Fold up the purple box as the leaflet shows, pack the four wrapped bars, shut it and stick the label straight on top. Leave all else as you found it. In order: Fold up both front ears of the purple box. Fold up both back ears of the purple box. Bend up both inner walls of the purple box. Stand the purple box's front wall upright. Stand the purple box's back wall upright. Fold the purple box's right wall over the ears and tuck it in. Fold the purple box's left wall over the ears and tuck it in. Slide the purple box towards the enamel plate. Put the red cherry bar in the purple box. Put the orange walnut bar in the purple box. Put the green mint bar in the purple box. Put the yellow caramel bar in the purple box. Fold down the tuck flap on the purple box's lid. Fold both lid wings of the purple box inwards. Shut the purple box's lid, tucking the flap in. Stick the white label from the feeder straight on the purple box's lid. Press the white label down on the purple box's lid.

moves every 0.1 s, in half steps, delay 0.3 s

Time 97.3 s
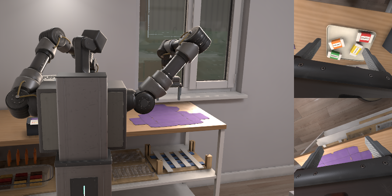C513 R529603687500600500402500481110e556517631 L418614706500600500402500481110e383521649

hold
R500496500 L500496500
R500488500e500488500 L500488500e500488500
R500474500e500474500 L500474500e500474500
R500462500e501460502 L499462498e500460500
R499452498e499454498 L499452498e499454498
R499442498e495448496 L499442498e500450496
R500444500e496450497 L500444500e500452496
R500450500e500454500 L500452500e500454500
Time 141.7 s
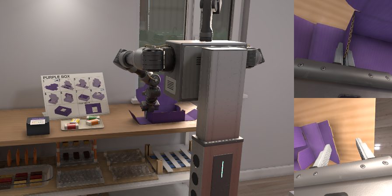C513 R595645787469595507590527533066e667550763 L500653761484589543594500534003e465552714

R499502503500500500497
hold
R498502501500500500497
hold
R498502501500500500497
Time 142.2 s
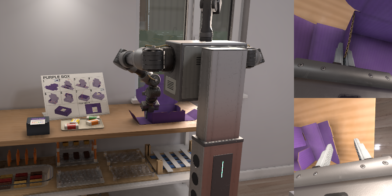C513 R595646787468595508590527533057e667550763 L500653761484589543594500534003e465552714

hold
R499502503498500501497
hold
R499500503499500498497
hold
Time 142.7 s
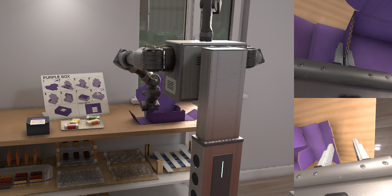C513 R595646787468595508590527533051e667550763 L500653761484589543594500534003e465552714

R498500501500500500497
hold
R499502503500500500497
R499502503
R498502501500500500497
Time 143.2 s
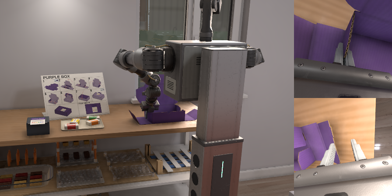C513 R595645787469595507590527533042e667550763 L500653761484589543594500534003e465552714

R498502501
R498502501500500500497
R499502503
R499502503499500498497
hold
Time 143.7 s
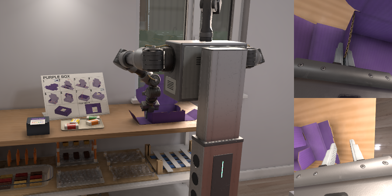C513 R595646787468595508590528533036e667550763 L500653761484589543594500534003e465552714

R498500501500500500497
R498502501
R499502503500500500497
R499502503
R499500503500500500497
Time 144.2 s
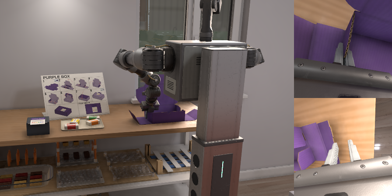C513 R595646787469595507590527533027e667550763 L500653761484589543594500534003e465552714

hold
R499502503500500500497
R498502501
R498502501500500500497
hold
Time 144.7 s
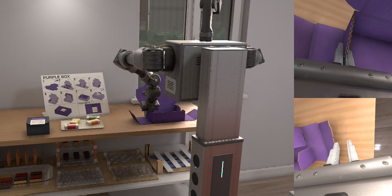C513 R595645787468595508590527533021e667550763 L500653761484589543594500534003e465552714

R499502503498500501497
hold
R499502503499500498497
hold
R498500501500500500497
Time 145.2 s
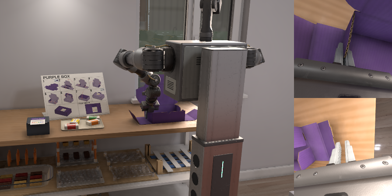C513 R595646787468594508590528533012e667550763 L500653761484589543594500534003e465552714

hold
hold
R489472508508502498500e496478505
R473426517518504495500e485452510
R439412517527504492500
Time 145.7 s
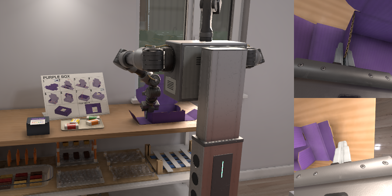C513 R595645787468595507590528533000e667550763 L500653761484589543594500534003e465552714

R402438508529504491500
R376474497529504491500
R366492496529506491500
R368508492532506492500e326504528
R376524490532506492500
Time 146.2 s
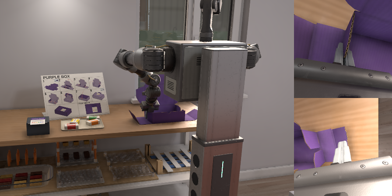C513 R584632789472593523592519535000e659542767 L500653761484589543594500534003e465552714

R410530490524504494500
R453526494
R494518497
R508516493 L500518500504500503511
R507516487 L499516503508500502500
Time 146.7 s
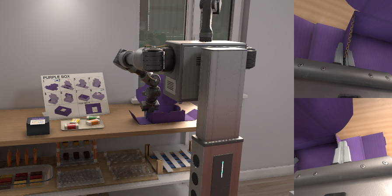C513 R554634786480586547594504533000e620545772 L500653761485589543594500534003e465552714

R507518483 L498512505513500502500
R507518487 L498510505515500503500
L498508505515498506486
hold
R501510502
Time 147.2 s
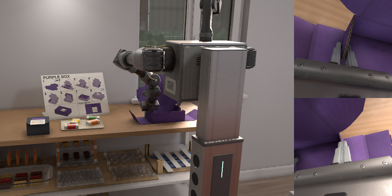C513 R554636784480585549594504533000e618547771 L500653762485588545594499534014e465552714

hold
hold
R501504502
R504494503
R532488505491498500500
R577484508481496503500
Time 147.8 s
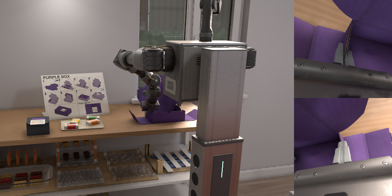C513 R554636783480585548594504533000e618547771 L500652762483586548594500534002e465552714

R615488510473496508500
R627496511469496510500e677486479
R627502511468496508500
R624506510468496508500
R604532507468496508500
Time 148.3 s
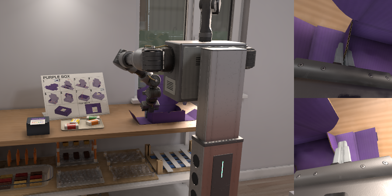C513 R566634784478589539594509534000e636544772 L500652762483586548594500534002e465552715

R572572502469496510500
R534578500476496506500
R512546500
hold
R500500500500500500500
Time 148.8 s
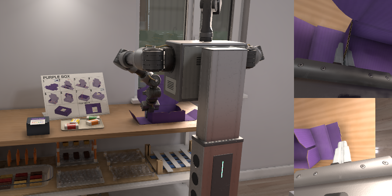C513 R593640786470594513591525533000e667547763 L500652762483586548594500534002e465552714

hold
hold
hold
hold
R496502502
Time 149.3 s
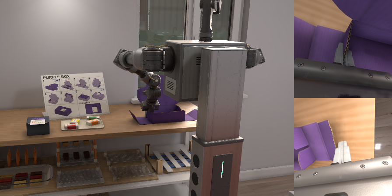C513 R595646786468595508591528532000e668550762 L500652762483586548594500534002e465552714

hold
R497502504
hold
hold
R498504501505502502500
R490522499525508509500
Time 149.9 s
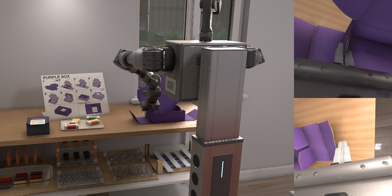C513 R595646786468595508591528532000e667550763 L500652762483586548594500534002e465552714

R483538498549516519500e545554469
R480544493559520525500e548578458
R471526488530512518500e515552481
R456510483492500507500e474512512
R440500482468490499500e438484536
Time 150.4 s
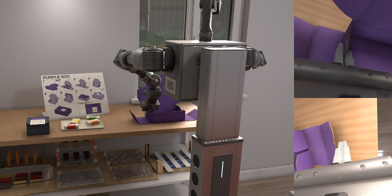C513 R593649786464590524590528532000e671555760 L500652762483586548594500534002e465552715

R437502477460488494508
R447486479471490493500 L498514501508500502500
R459462483486496496520
R463446486501500497500
R453440485506502499517
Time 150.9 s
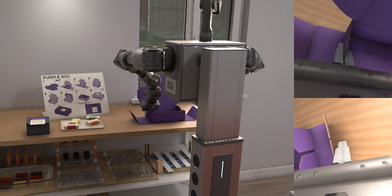C513 R583653782459588522589534531000e665559762 L500652762483586547594500534002e465552715

R443444483510500497500
R435456481509500495517 L499514503
R438470482506500490500
R440476482504500486503
R440484482502500487500e402472521
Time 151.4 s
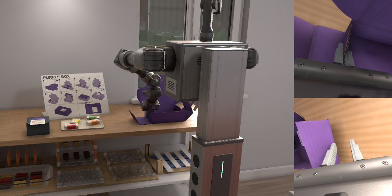C513 R574640778461590520590532531035e657551767 L500652762482586547594500535002e465552715

R439492483504500491500 L499514503
R437508484505500493500
R442528490508500489500
R456542499508500486500
R474552507511500483500
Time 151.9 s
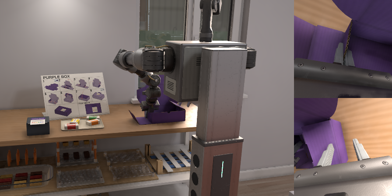C513 R559634774469592524592523532051e636546772 L500652762483586547594500535002e465552714

R492554515510502481500
R503556521511502483494
R515550524508500485500
R521544523507500487460
R518530517502500492460
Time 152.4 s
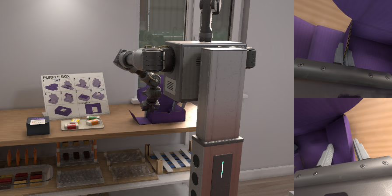C513 R551643773480593531594509533052e616550771 L500652762482586547594500535002e466552715

R508516511503500496467
hold
R498506505
hold
hold
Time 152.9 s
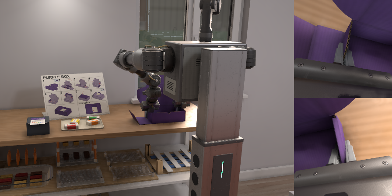C513 R554651777488593535594500533009e612555770 L500652762482586547594500535002e466553715

hold
hold
hold
R497516504504500503508 L502514504507502501508
R497524504506500503500e495516496
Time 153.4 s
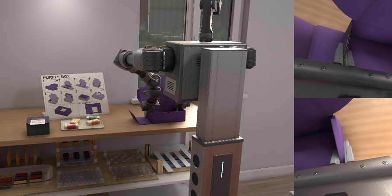C513 R554652777488593536595499532008e612555770 L500652762482586547594500535002e466553715

R496532505509500504500e493520495
R496534505508500502508
R497536504508498502500
R497536504511498503500 L502514504508502502515
R497534504512498505500 L502512504
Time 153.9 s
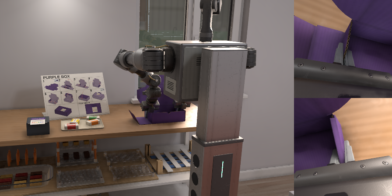C513 R554652778488592538595499532009e611556770 L500652762482586547594500535003e466553715

R496534505 L498510501
R496530505 L496508502
R496526505 L496500502
R496522505 L500482496
R496518505 L500456488504500498497
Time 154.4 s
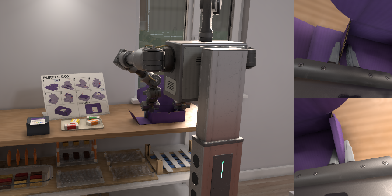C513 R554653777488592538595499532009e611556769 L500652762483586548594500534018e465552715

R498514505 L496424489496502489500e461434487
R498510505 L482410484485504481496
L448432471479506475500
R498510505 L416468455478506471497
L394496444478506471500
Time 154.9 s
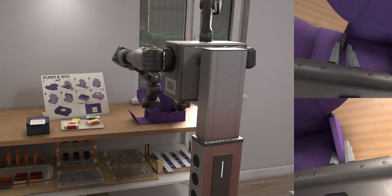C513 R554653777487592537595500533009e611556769 L500643760485586549594497534018e462546713

L392506443479506470497e386500391
L401520447479506470500e409510399
R498512505 L416532455480504472497e435518417
L448530471488504482500
hold
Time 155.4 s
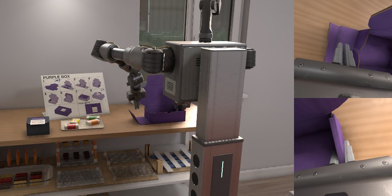C513 R554653777487591538594500533009e612556770 L481634749507594534593482531005e435538692

hold
hold
L499502503
R498512505511500503490 L508534502499498498500
R498514505 L524588503500498496500
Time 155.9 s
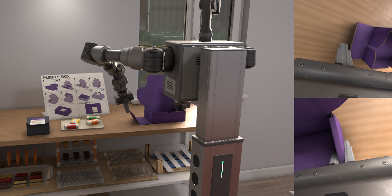C513 R554653777487591538594500533009e611556769 L470639742521594526591471531000e426541680

L539602504502498492500
L542562511507496492500
L541506517511496494508
R498512505 L537468514512496500500
L534450513514496504520e502472508
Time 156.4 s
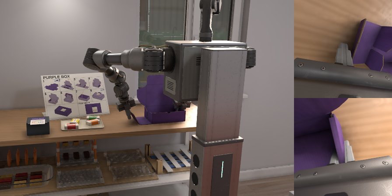C513 R554653777487591538594500533009e611556769 L474651742523594526590469531000e428550683

L538442516515494508500
L546444518512494509523
L552452520507496510500
L557462521501500511516
L555466522498500513500
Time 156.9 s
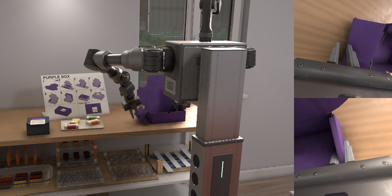C513 R554653777487591539594499533009e611556770 L483645745521590537589466532019e429549684

L557474521495500512503
L558486523496500509500
L556504524498500508500
L553522526500500512500
L538538525500498516500e576512556
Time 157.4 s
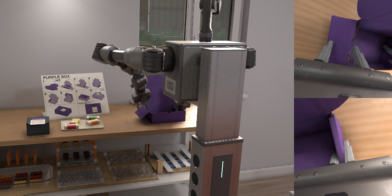C513 R554653777487591539594500533009e611556769 L496635750512591539591474532052e439541697

L521546523499498519500
L507560521499500519500
L495580523498500517500
L484594525497502511493
L470590525497502506500
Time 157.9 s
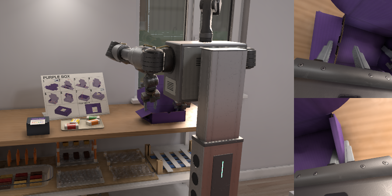C513 R554653777488592537595499532009e611556770 L506637755499592538593487534053e457540710

L470538512500500504460
L484516500501500502460
L496506500502500499468
R496514505
hold
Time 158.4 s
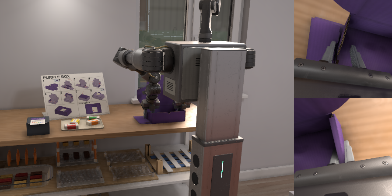C513 R554653777488592537595500532009e611556770 L502652758487593535594500534032e465550715

R498514505 L502504504
hold
hold
hold
L500502504500502500540
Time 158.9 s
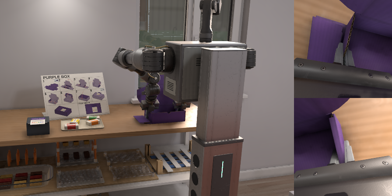C513 R554653777487592538595499532009e611556770 L501652758487593535594500534002e464550714

L498498505502502499540
L494488501503502501540
L484478495501500502535
L474464487
R507512508 L467452481
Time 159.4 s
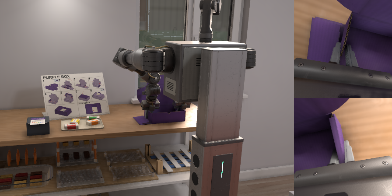C513 R553653777487591538595500532009e611556770 L503652758489593536594499533021e465550714

R509512509 L464444476493498504500
L469438472489500501500e474438485
L465436469486500499500
R507512510511500503500 L456440469485500497500
R507514508 L444466471484500495500
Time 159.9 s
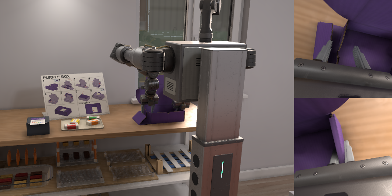C513 R552653777486592538594500533009e611556769 L499641756489592536594499533056e460542712

L441490475484500495500
L458502486489500497500
L485502497
hold
hold
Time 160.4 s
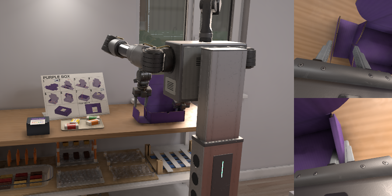C513 R553653777487591539595501531009e611556769 L488630748492596525594499533056e449532705

hold
hold
L500502504
hold
hold
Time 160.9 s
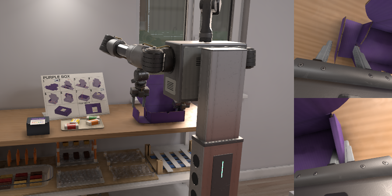C513 R553653777487591539595501531009e611556769 L486630747492597523594500533056e447532703

hold
hold
R501514506 L476506497501502465496
R498514505 L453510494504506432500
L427526487509506411500e351578331
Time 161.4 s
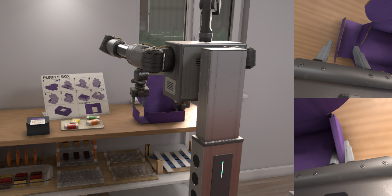C513 R553653777487591539595500531009e611556769 L486631748492597523594500533056e447532704

L429544486512508409500e400596354
L453568489510508426500e451598410
R501514506 L486582499507508451500
L524572510503504476500
L545548516501502490500
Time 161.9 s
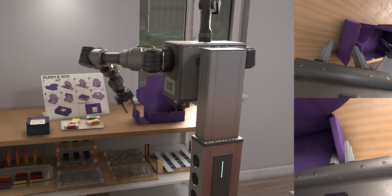C513 R552653777487591539594499533009e611556769 L474637745548583528579446527052e424545677

L559522520
L563510520
L562508521
L553508519
L535496515504498495500
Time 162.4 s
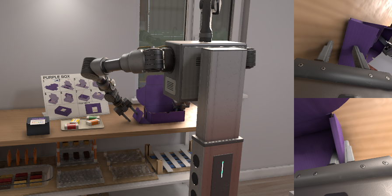C513 R552653777487591539594500533009e610556769 L481649747561574528570433523052e426560676

L524480510510494493500
L521462509512490493500
L522452511514488497500
L518464508511490499500
L510484506
